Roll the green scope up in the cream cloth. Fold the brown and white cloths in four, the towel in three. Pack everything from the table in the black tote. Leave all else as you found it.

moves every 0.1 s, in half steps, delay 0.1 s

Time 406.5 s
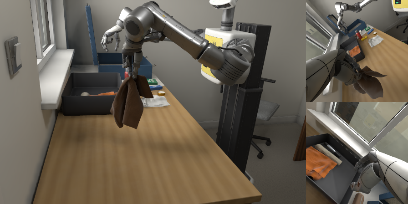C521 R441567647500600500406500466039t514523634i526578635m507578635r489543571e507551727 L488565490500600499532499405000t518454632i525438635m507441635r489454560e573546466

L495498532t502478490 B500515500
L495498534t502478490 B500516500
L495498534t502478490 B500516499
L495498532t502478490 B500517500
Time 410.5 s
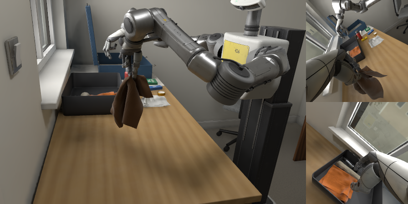C521 R455567592500600500406500466039t514523634i526578635m507578635r489543571e521551672 L488565491500600500532500405000t518454632i525438635m507441635r489454560e562549426

Lt502478490
Lt502478490
Lt502478490
Lt502478490
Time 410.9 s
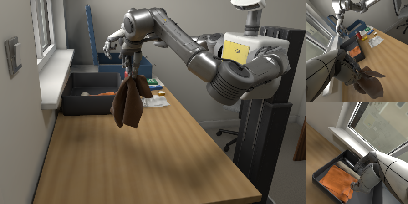C521 R455567592500600500406500466039t514523634i526578635m507578635r489543571e521551672 L488565490500600500532500405000t518454632i525438635m507441635r489454560e562549426

Lt502478490
Lt502478490
Lt502478490
Lt502478490
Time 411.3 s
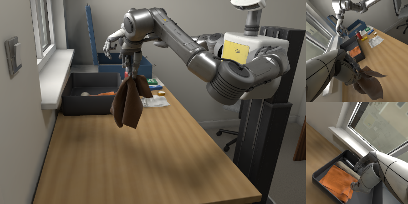C521 R455567592500600500406500466039t514523634i526578635m507578635r489543571e521551672 L488565491500600500532500405000t518454632i525438635m507441635r489454560e562549426

Lt502478490
Lt502478490
R503498494498500500500i500501500m500501500 L502498500500498500500t502478490
R501500486494502497500 L500498498500492500500t502478490
R500502478490502497500t500499500 L496498498500486500500t502478490
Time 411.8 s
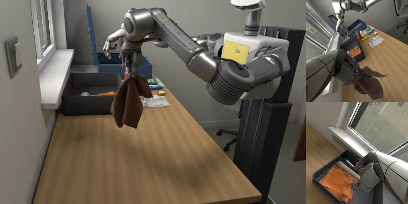C521 R455567591500600499406500466040t514523634i526579635m507579635r489543571e521551671 L488565491501600500533500406000t518454632i525438635m507441635r489454560e562549426

R499502470486504497500 L494496495500480502500t502478490
R500502464482504494500t500498500i500501500m500501500 L494496495500478502500t502478490
R500502460480504494500 L494496495500476500500t502478490
R500502460480504494500i500501500m500502500 L492496497500476500500t502478490
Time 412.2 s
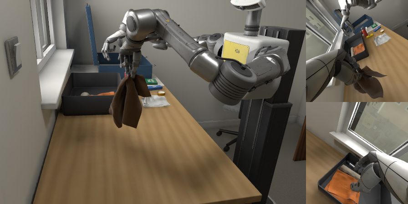C521 R454568584504599489405500469042t514522634i526580635m507580635r489543571e519554669 L486565490500600500546500411000t518454632i525438635m507441635r489454560e564548425

R500504460480506496500t500499500i500501500m500501500 L492496497500476502500t502478490
R502504460480506496500t500499500i500501500m500501500 L492496497500474502500t502478490
R504504460482504496500t500499500i500501500 L494496495500474500500t502478490
R506504460482504494500t500498500i500501500m500501500 L494496495500476500500t502478490
